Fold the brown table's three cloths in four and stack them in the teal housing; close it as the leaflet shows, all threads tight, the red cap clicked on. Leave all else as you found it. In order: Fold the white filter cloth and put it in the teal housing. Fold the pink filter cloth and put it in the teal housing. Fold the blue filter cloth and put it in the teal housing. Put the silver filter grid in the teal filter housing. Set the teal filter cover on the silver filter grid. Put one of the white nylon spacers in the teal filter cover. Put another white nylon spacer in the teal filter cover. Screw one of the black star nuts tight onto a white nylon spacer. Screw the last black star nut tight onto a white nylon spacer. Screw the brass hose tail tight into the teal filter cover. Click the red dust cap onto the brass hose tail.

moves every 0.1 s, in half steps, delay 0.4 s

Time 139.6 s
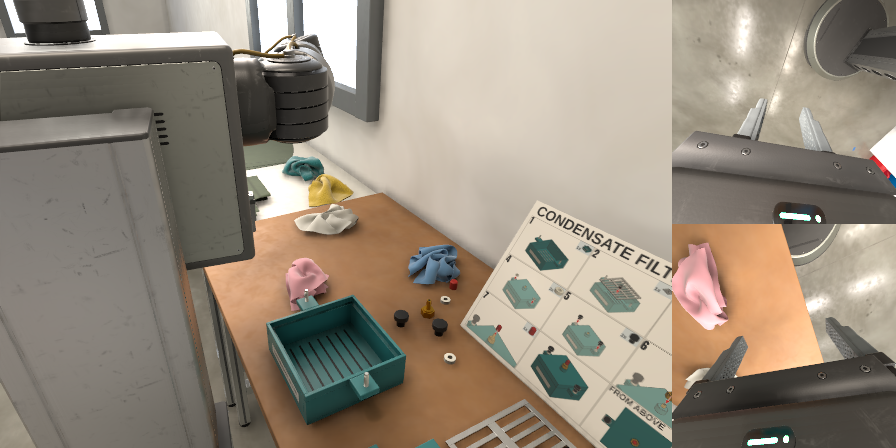C529 R435623457500600500405500467110e481535492 L328609416500600500557500418047e288495405

R503500499 L502500501 B500500517
B500500510
B501500504
B507500501
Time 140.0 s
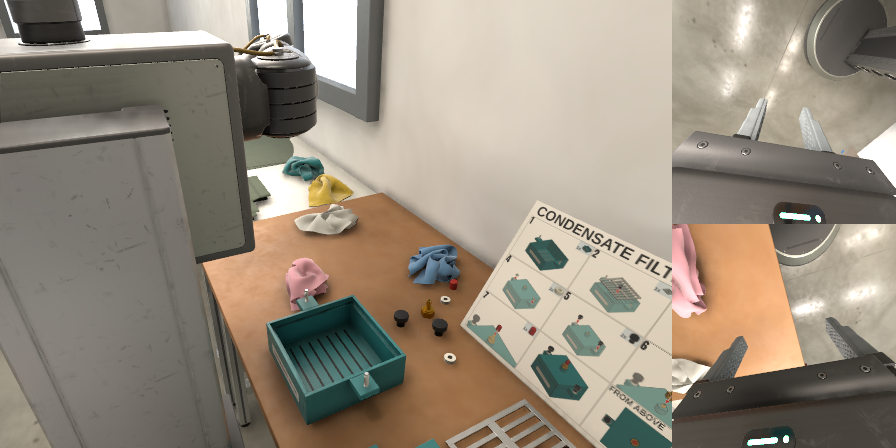C529 R424623458500600500409500458110e466535497 L323608405500600500566500425047e284495389

L502500501 B519500500
B532500499
B542500499
R496504509 B551500500
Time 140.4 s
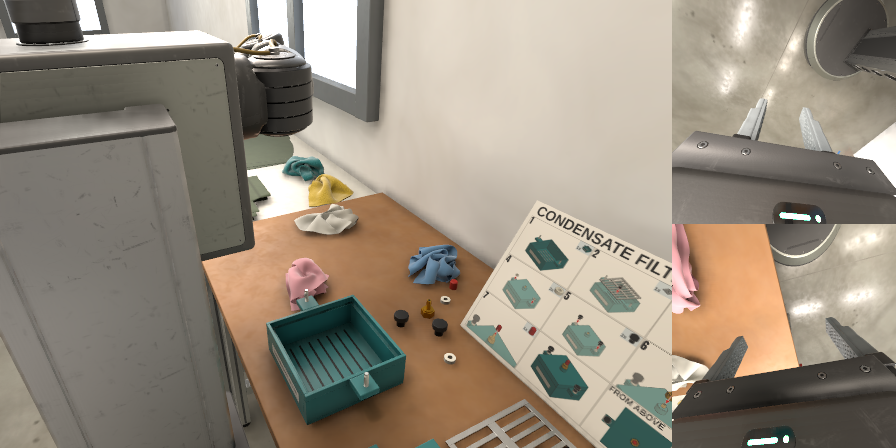C529 R422623458500600500411500455110e461535499 L322608403500600500568500426047e283495384

B558500500
B563500500
B565500500
B562500500
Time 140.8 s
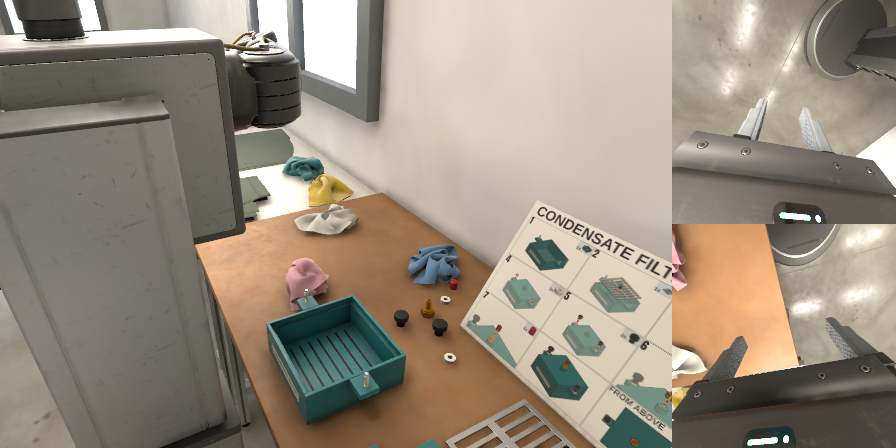C529 R416623471500600500411500455110e455535510 L315608416500600500568500426047e278495396

B559500500
B554500500
B544500500
B534500500
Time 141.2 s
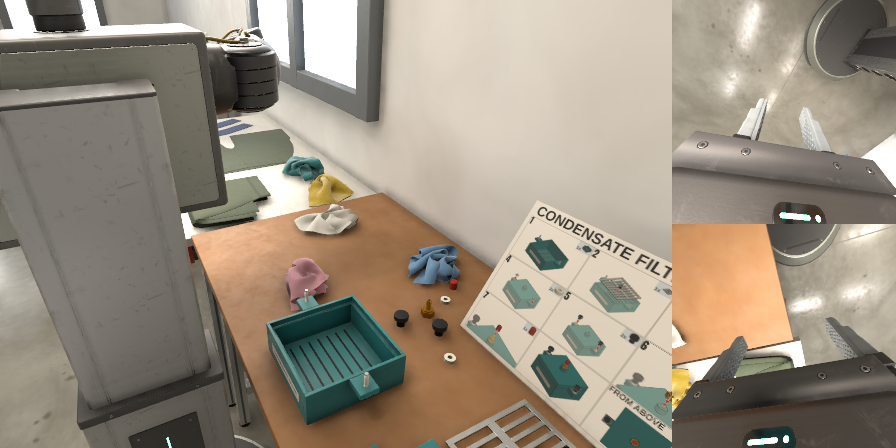C529 R403623495500600500411500455110e443535534 L303609441500600500568500426047e266495419

B521500500
hold
B501500496
B500500490
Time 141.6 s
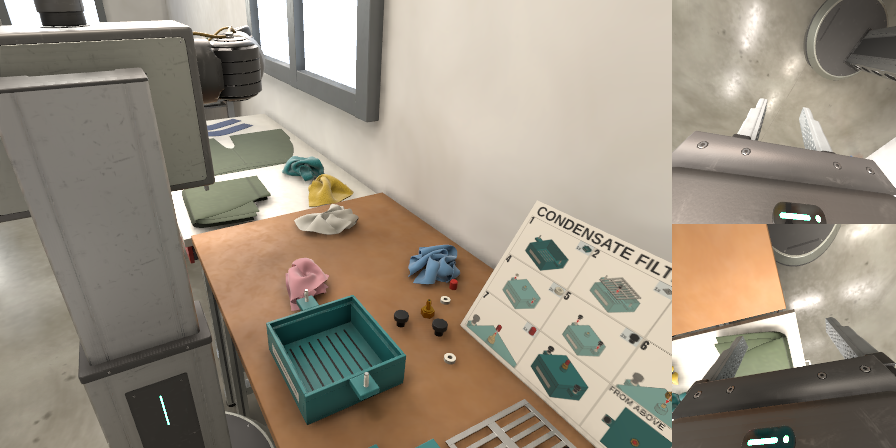C529 R393623515500600500411500455110e433535554 L293609460500600499568500426047e256495440

B500500482
B500500475
L500500507 B500500467
B500500461
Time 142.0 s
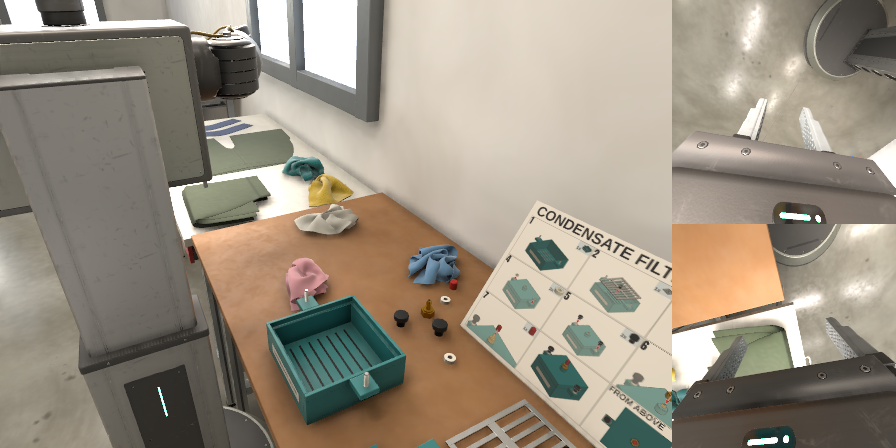C529 R393623518500600500410500456110e431535559 L292609463500600500567500426047e253495445

B499500454
R504498498 B499500449
B500500443
B500500438
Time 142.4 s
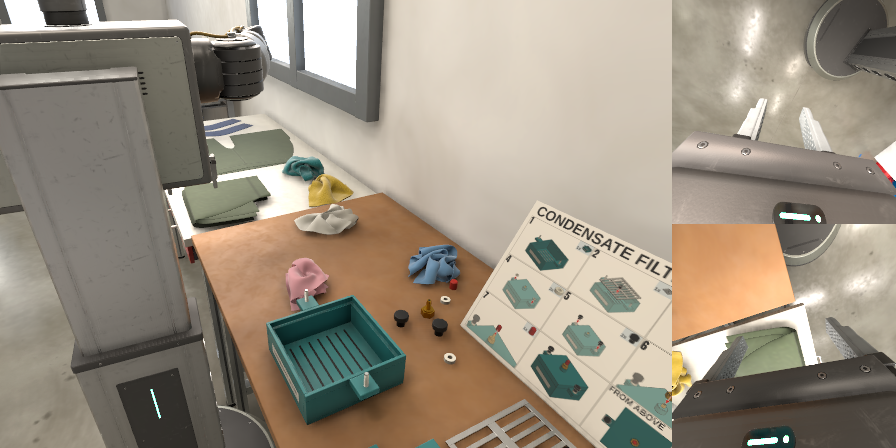C529 R400623518500600500407500464110e441535556 L296609473500600500561500421047e255495455

B500500434
L502500501 B500500429
R502500497 B500500424
B500500421
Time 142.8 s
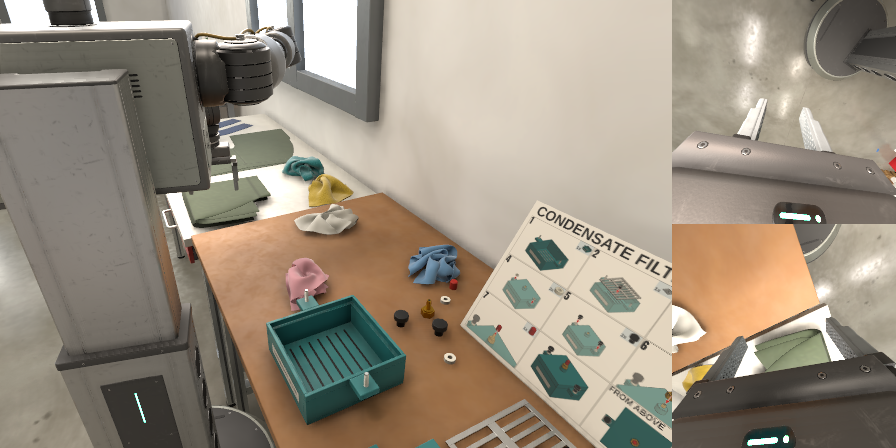C529 R416623516500600500402500479110e461535548 L306608488500600500547500412047e262495477

B500500419
B500500418
B500500416
B500500415
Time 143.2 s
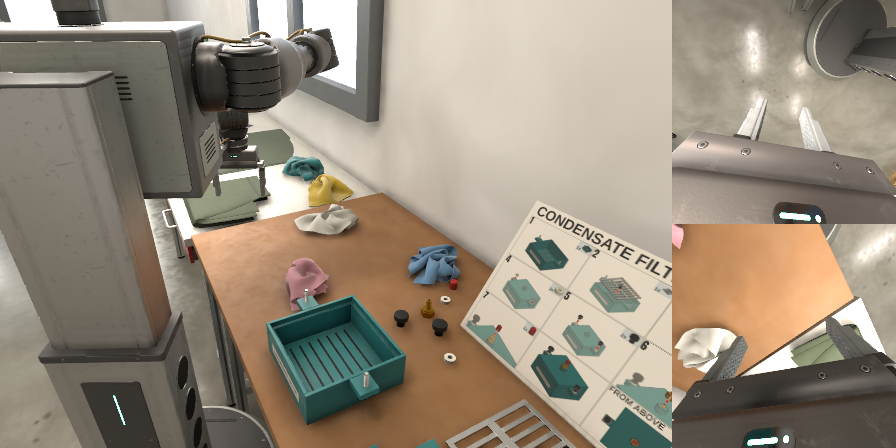C529 R437623509500600500400500501110e487535532 L323608506500600500527500404047e277495504

B500500416
B500500415
L501500498 B500500417
B500500419
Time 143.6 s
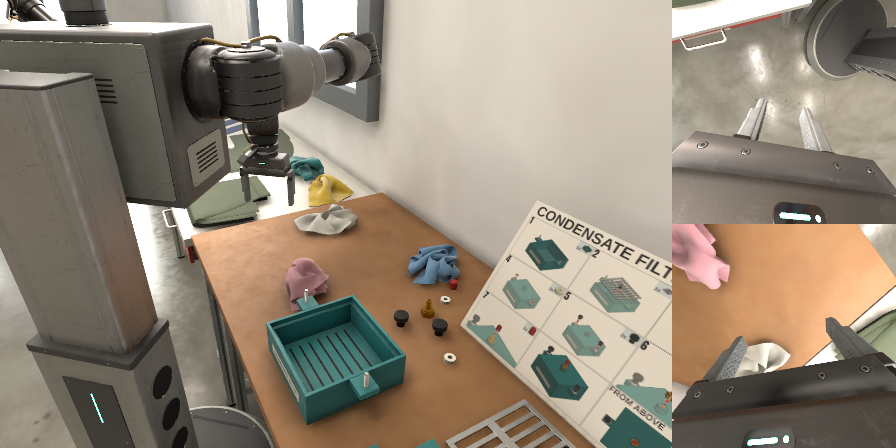C529 R458623497500600500403500525110e511535506 L346609522500600500502500400047e301495531

B500500423
B500500426
B500500430
B500500434
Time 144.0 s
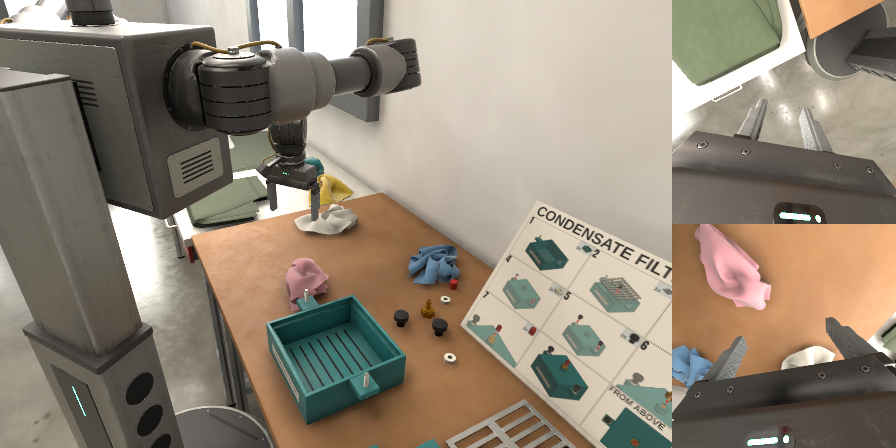C529 R475623480500600500413500549110e529535475 L373609532500600500477500403047e332495551

B500500440
B500500444
R499500502 L497500501 B500500450
B500500456
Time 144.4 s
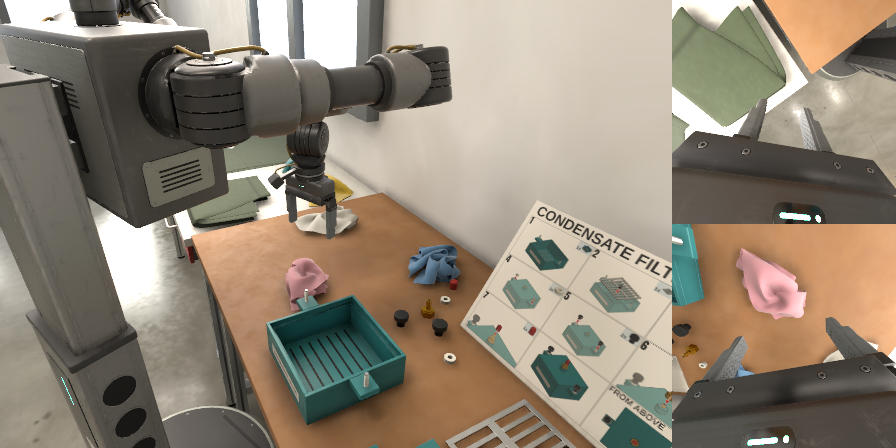C529 R486623461500600500425500567110e538535444 L398609534500600500457500410047e363495563

B500500463
B500500470
B500500478
B500500485
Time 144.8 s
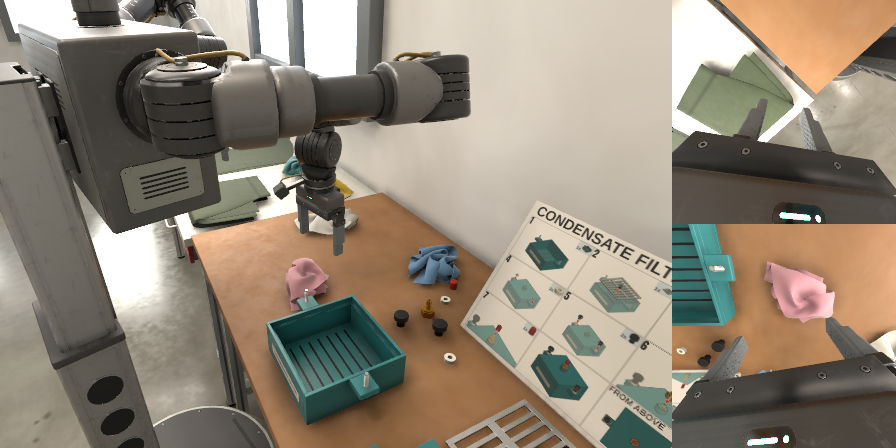C529 R491623447500600500437500578110e540535420 L416609533500600500443500418047e388495567

R499498502 L497500501 B500500492
hold
hold
R499500502
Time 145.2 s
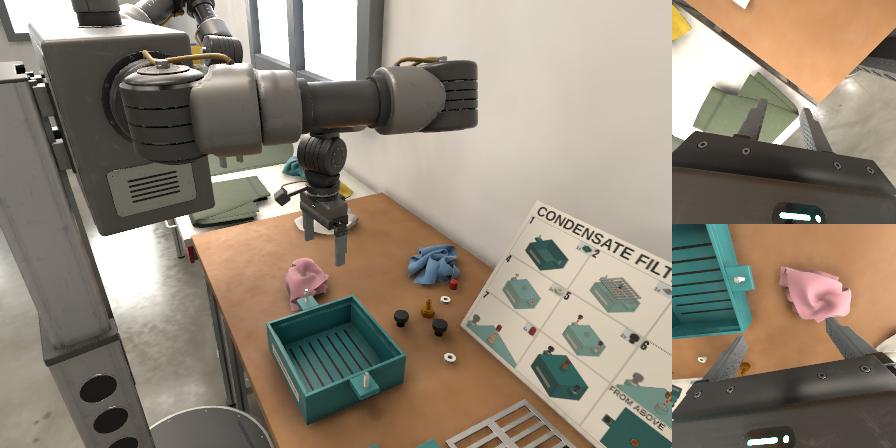C529 R493623439500600500444500583110e539535407 L426609531500600500436500423047e402495567

hold
hold
hold
R501500506501508503500e500484500 L504502501500502500500
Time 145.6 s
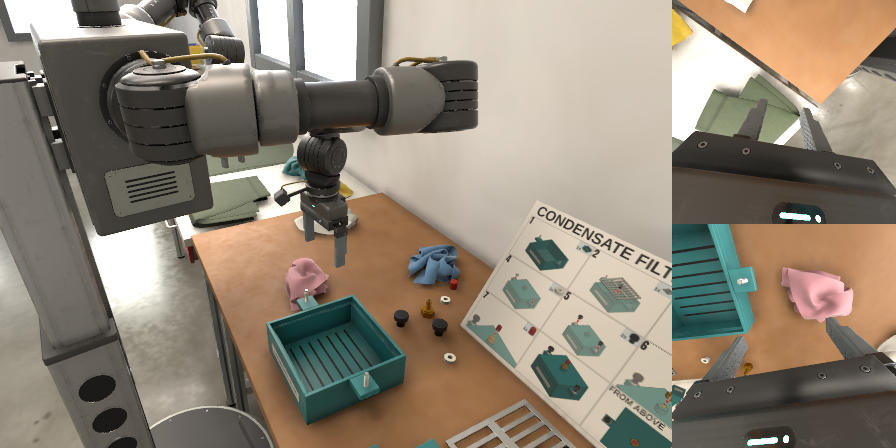C529 R493623438500600500445500583110e539535405 L426609531500600500435500424047e404495567

R504498512501518503494e499472504 L509504501500504500500e501514506
R507496519499530504500e497460508 L516508501500508500500e504522508
R505498525500536507490e498468503 L519510500500510500497e507524507
R507496529502540508500 L522510500500510500500e510522507
R508496527502540508496 L522510500500508500500e511522505
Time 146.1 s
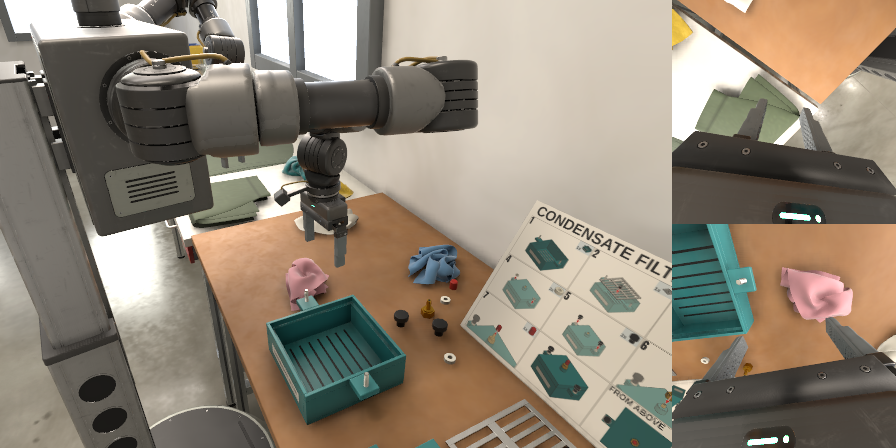C529 R493623439499600500446499584110e539534405 L427609531500600500435500424047e404495567

R508496527502540508500 L522510500500510500500e511520505
R508498527500540507496 L522510500500510500500e511520505
R508498527500540507500 L521510502500510500500e509522504
R507496529500540507496 L521510502500510500500e509522504
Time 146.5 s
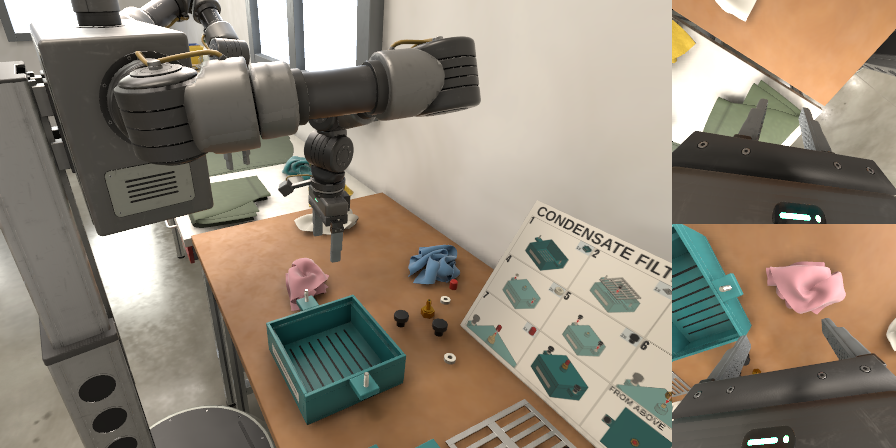C529 R494622443496600501467498594100e538528406 L430610531500600500431500428044e405499568

R507496529503540507500 L522508503501510498500e509522504
R508496527503540507496 L522508500501510498497e509522504
R510498525502540508500 L522510500500510500497e511522502
R508498527500540507496 L522512500500510500500e511522502
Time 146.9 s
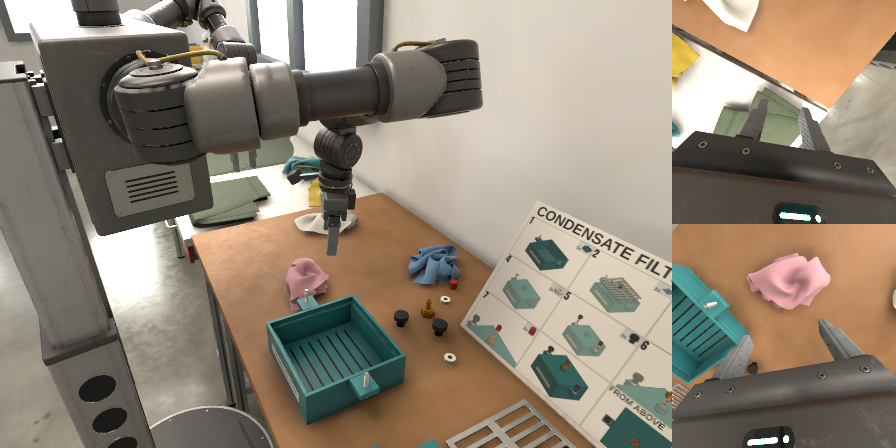C529 R496622449491600503494496600092e539529405 L434612531499600500426500433044e407504569

R507498529500540507500 L523510501500510500500e511522502
R506498530502540508496 L521512502500510500500e511524502
R507500529502540508500 L521512502500510500500e511524502
R509500530500540507496 L520512499500510500500e511524502
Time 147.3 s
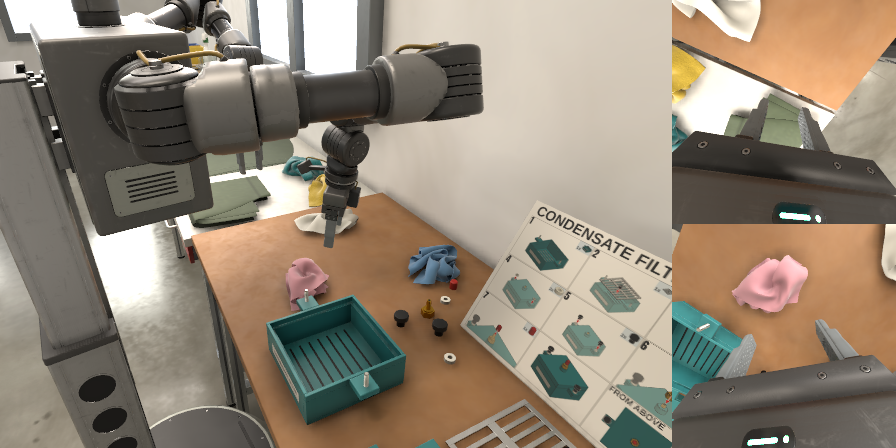C529 R498621454487599507523496597084e539530403 L439614531500600500421500438041e409508570

R509502530501540506500 L520512499500510500500e512524501
R509504530503542507496 L520514499500510500500e513524499
R507504529502540508500 L519516500500508500500
R509502530502540508497 L519514500501508498500
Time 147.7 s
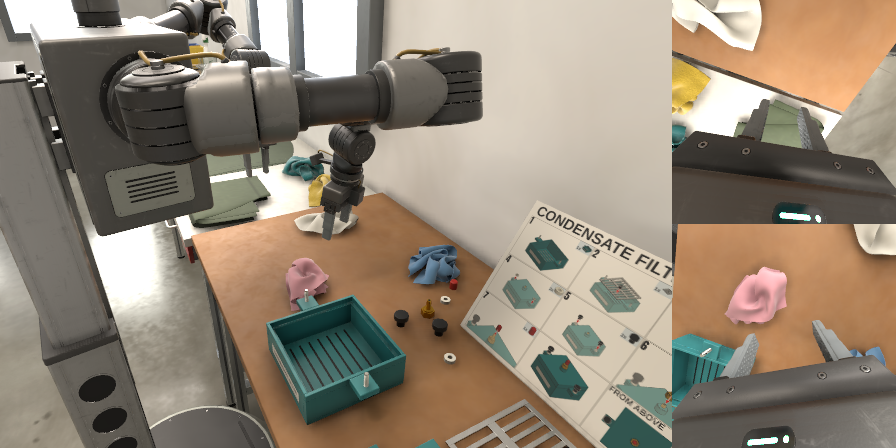C529 R499621460484598512549498587076e539532403 L443617532500600500417500444041e411513570

R508504532499538509500 L522514500501508498500
R508506532498538511497 L520516499500508500497
R507508536497536515500 L519518500
R509508537497536519500 L519518500
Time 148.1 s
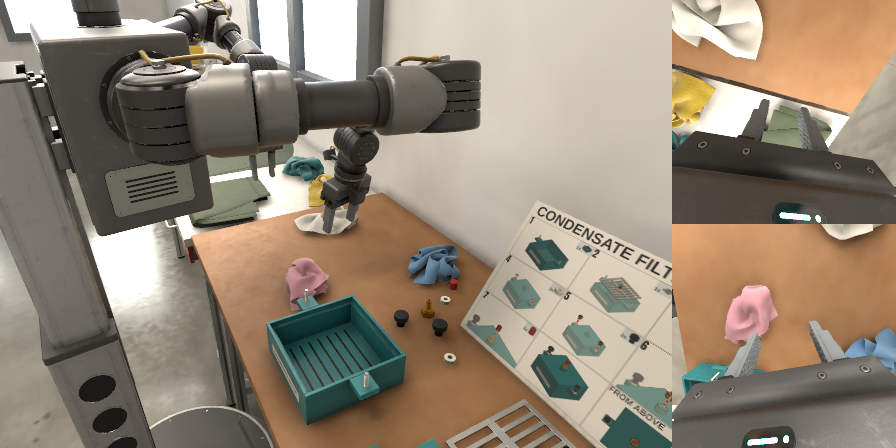C529 R501621467483597517574501567065e539535404 L448620532499600500413499450041e415518570

R508512539496536521500 L522518500500502500500
R508510539497536519495 L520518499
R508512539497536519500 L518520498
R508514539497536519500 L519520500501502498500
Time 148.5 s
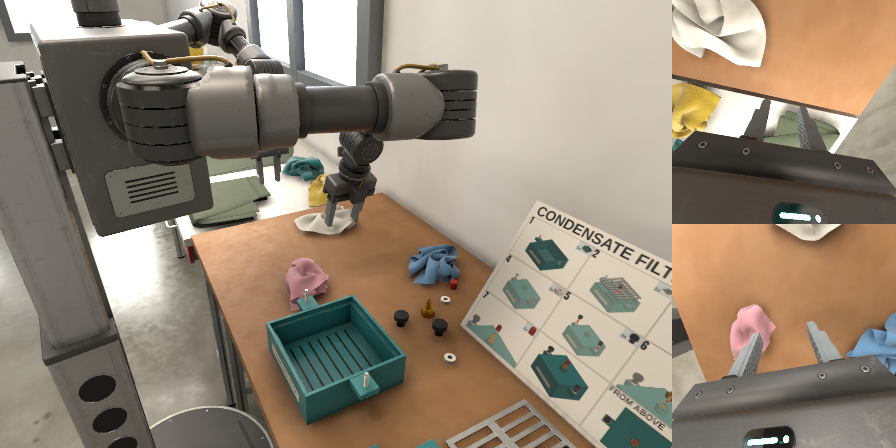C529 R502622473481596520587507548062e539538405 L451623532499600500411500454038e417520569

R507516540497536519500 L519522500
R507516540497534519495 L519522500
R508516542497534519500 L517522499500502500500
R508516542497536519500 L519522500
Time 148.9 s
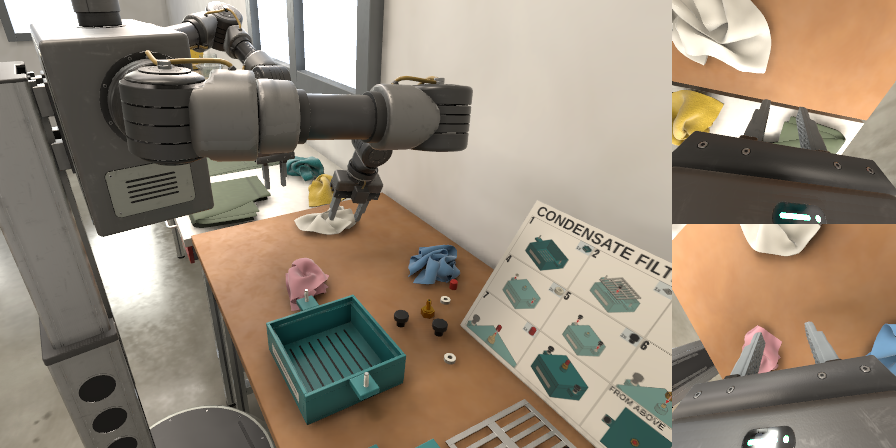C529 R504625481473593523594522525057e537543407 L455627531499600500411499455038e421523568

R508518542497536519500 L517524499498502499500
R508516542496536521496 L518524498
R507516543496536521500 L518522498500502500500
R508518542497536519497 L517522499
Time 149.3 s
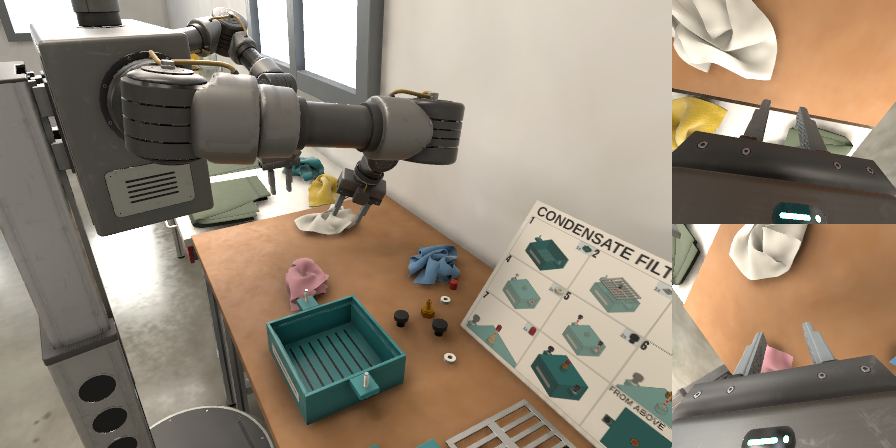C529 R506628489466590528594535501052e536549410 L459631532500600500410500456038e424526566

R508518542497534519500 L517522499500502500500
R511518541497536519500 L519524500
R510516543497536519500 L518524498501502498500
R508518542497536519496 L517524499501502498500
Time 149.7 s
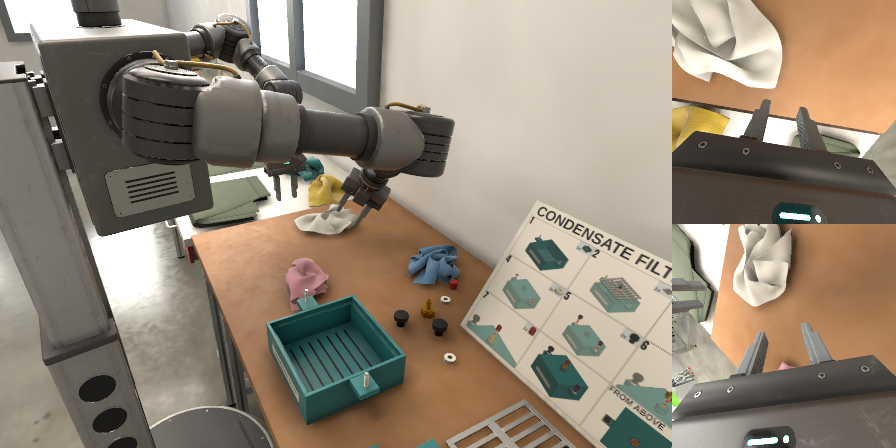C529 R507631497461585535585548477048e533555414 L463636531500600500410500457038e427530565

R510514540496532517500 L517522499500502500500
R508514534497528515500 L514520500500502500500
R508510527497524512500 L513514499
R504510519499518509500 L507510500
